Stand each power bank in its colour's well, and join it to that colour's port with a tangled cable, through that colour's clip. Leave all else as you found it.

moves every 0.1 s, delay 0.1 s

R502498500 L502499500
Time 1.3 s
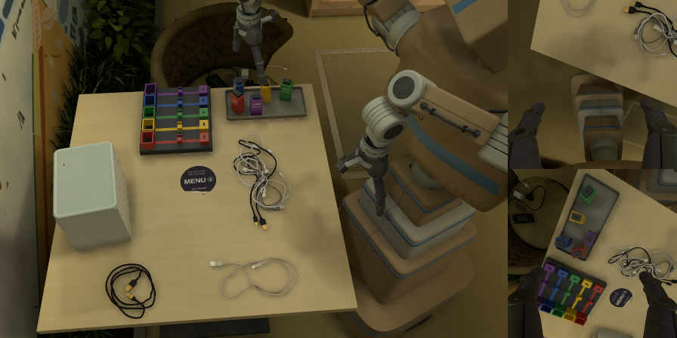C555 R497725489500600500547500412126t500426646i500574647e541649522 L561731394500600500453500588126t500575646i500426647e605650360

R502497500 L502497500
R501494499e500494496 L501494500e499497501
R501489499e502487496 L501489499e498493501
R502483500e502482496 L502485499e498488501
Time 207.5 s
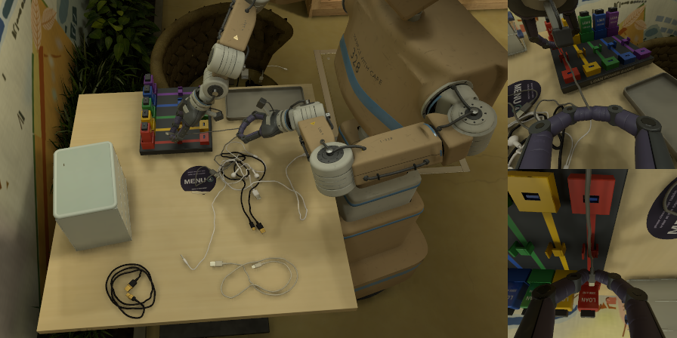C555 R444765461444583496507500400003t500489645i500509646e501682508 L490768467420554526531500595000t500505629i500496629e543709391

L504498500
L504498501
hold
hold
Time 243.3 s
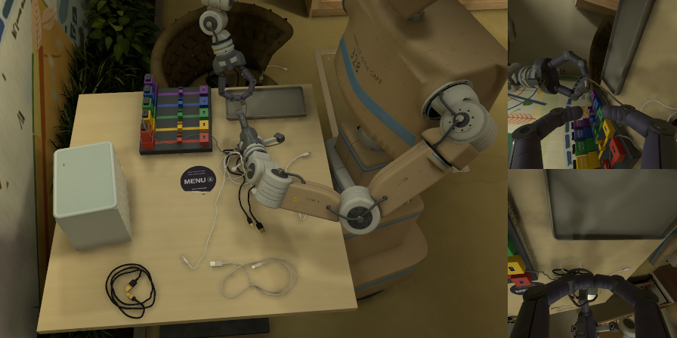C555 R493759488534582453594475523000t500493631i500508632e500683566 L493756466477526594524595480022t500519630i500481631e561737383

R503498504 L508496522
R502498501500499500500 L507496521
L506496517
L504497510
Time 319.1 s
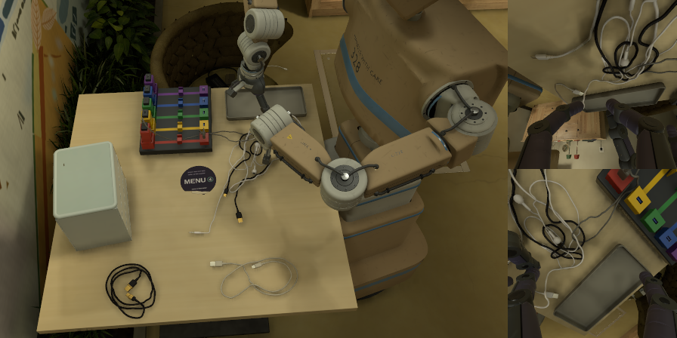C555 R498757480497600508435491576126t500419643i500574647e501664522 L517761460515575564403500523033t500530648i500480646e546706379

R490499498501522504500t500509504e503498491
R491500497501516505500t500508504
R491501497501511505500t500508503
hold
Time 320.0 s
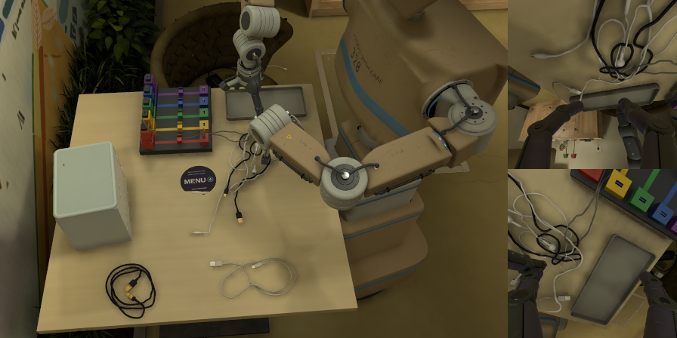C555 R497756481500600509453492588126t500422645i500574647e502662523 L516760459515575564402501521048t500545649i500480646e546704379

R496502508t500515505 L507483486
Rt500521508 L506482482
Rt500526510 L505482481
Rt500508503 L501486482e505484488
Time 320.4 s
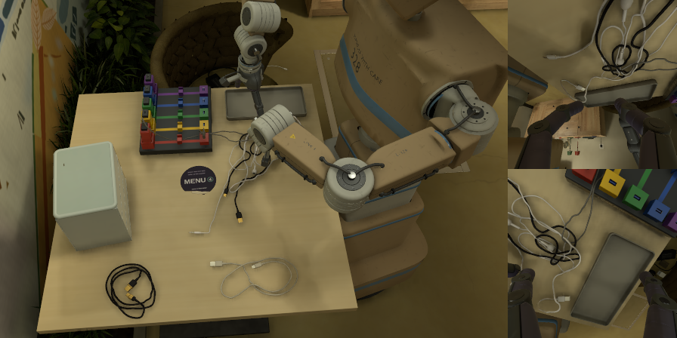C555 R497756483499600507456493589126t500415641i500574647e501662526 L517755455516575565403501524042t500539649i500480646e548699374

Rt500494498 L501491487
Rt500491497 L501495493
hold
Rt500497499
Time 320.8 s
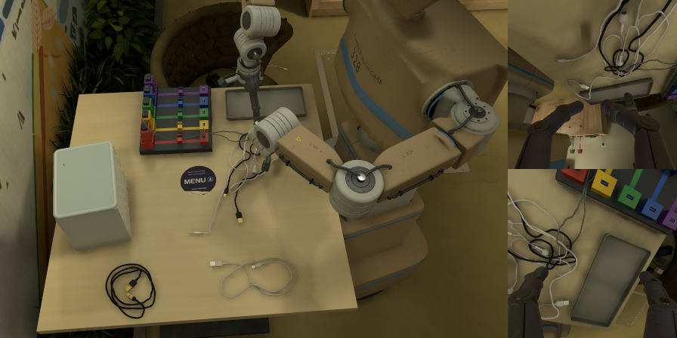C555 R496757483497599510460489591126t500429647i500574647e501662524 L517750448517574565403500525023t500520646i500480646e550695370

L501499501
hold
R501499501
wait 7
Rt500505500i500491500
Rt500510502i500479502
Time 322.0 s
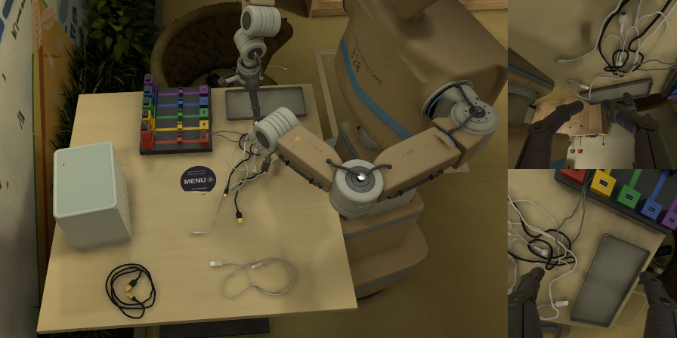C555 R496757483497599510461489591126t500426646i500574647e501662524 L517750448517574565403500525023t500520646i500480646e549695370

Rt500529507i500460503
Rt500535506i500455499
Rt500529503
Rt500517499
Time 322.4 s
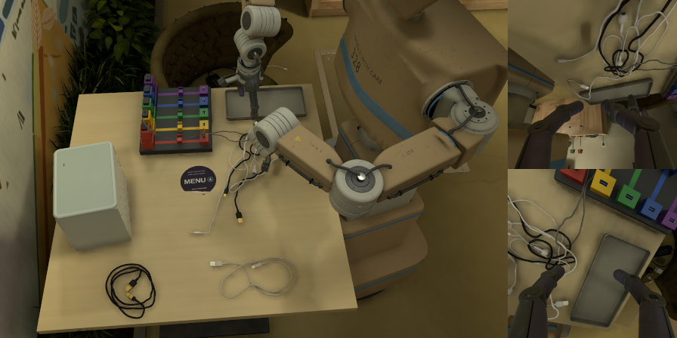C555 R496757483497599510461489591056t500458653i500531649e501662524 L517750448517574565403500525023t500520646i500480646e549695370

Rt500511497
Rt500512495
Rt500511495
hold
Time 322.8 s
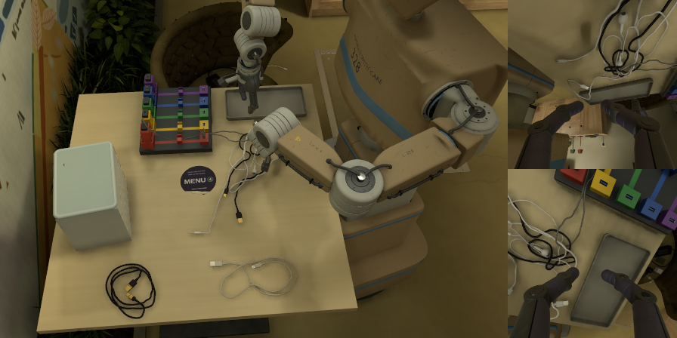C555 R496757483497599510461489591028t500475648i500520647e501662524 L517750448517574565403500525023t500520646i500480646e549695370

hold
Lt500503501i500497501
Lt500516504i500485504
Lt500534504i500465504
Lt500545500i500458501
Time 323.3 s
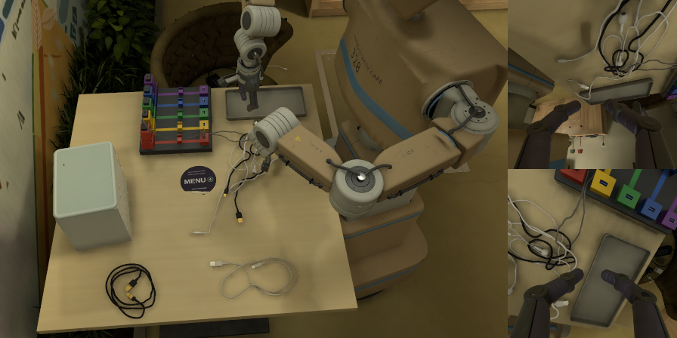C555 R496757483497599510461489591023t500480646i500520647e501662524 L517750448517574565403500525041t500530649i500472649e549695370

Lt500535496i500461496
Lt500520496
Lt500509497
Lt500505499i500495499
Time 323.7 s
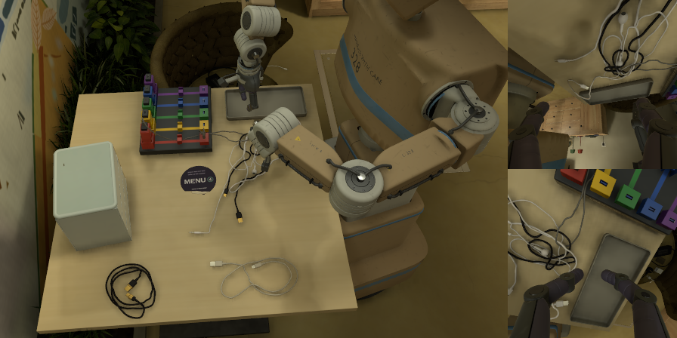C555 R496757483497599510461489591023t500480646i500520647e501662524 L517750448517574565403500525126t500571647i500429647e549695370

Lt500504499
Li500499500
Lt500500498i500508500
Lt500489504i500521505
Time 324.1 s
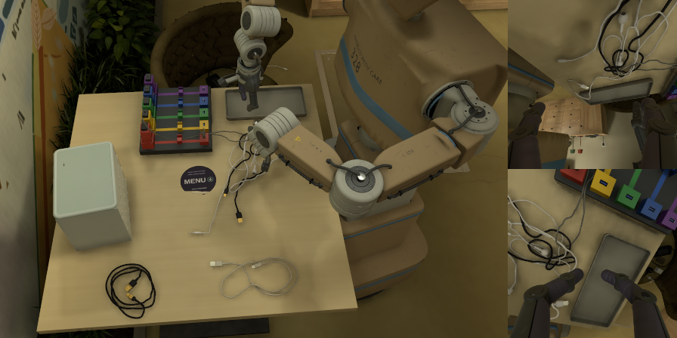C555 R496757483497599510461489591023t500480646i500520647e501662524 L517750448517574565403500525126t500576646i500426647e549695370

Lt500475508i500538506
Lt500475507i500538503
Lt500480504i500529499
Lt500489501i500518496
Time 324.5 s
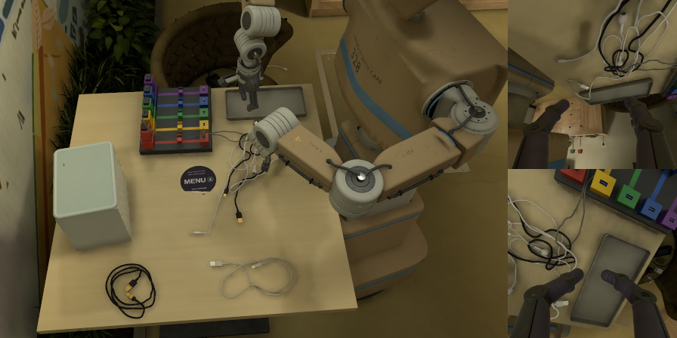C555 R496757483497599510461489591023t500480646i500520647e501662524 L517750448517574565403500525071t500552653i500464652e549695370

Lt500491500i500512495
Lt500492499
Lt500491498
Lt500490497
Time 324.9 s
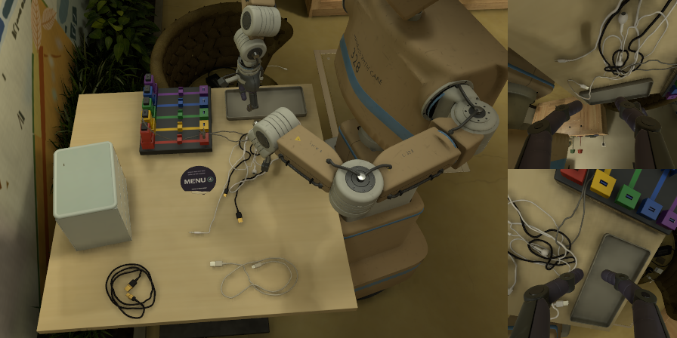C555 R496757483497599510461489591023t500480646i500520647e501662524 L517750448517574565403500525044t500539653i500479647e549695370

Lt500489497
Lt500489496
Lt500489496
R501499500500503500500t500488495i500513487 L498501499498499500500t500504492i500487487
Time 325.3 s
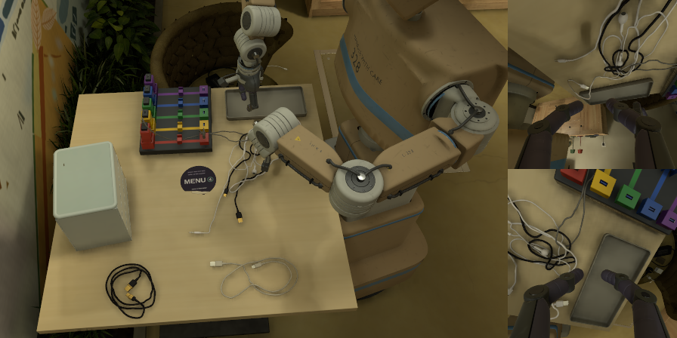C555 R496757483497599510461489591023t500480646i500520647e501662524 L517750448517574565403500525029t500526649i500480647e549695370

R501499499499507501500t500489489i500512484 L493504496496497500500t500507488i500488484
R500500497498514501500t500490485 L485509493493495500500t500509484i500490486
R499501495497522502500t500498489i500499494 L476515489490492501500t500502488i500501494
R498502493496528502500t500502494i500492498 L470520487487489501500t500499493i500508498
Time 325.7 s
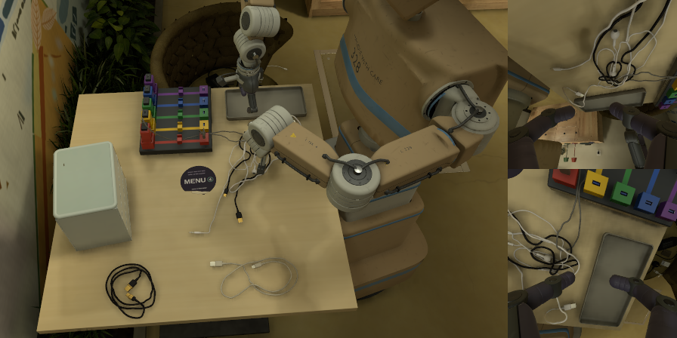C555 R496757483497600509472490595043t500470636i500529632e501663524 L513753446514578561402502521043t500530637i500471632e548694372

R498502492495531502500i500487499 L468525487485487502500t500498498i500512499
R499502492495531502500t500502499i500488500 L473528492486487502500t500498499i500512500
R499502492496533502500t500505499i500493500 L480531498487488502500t500494500i500507500
R499502492496533502500t500514500i500495500 L488528503490491502500t500486500i500505500
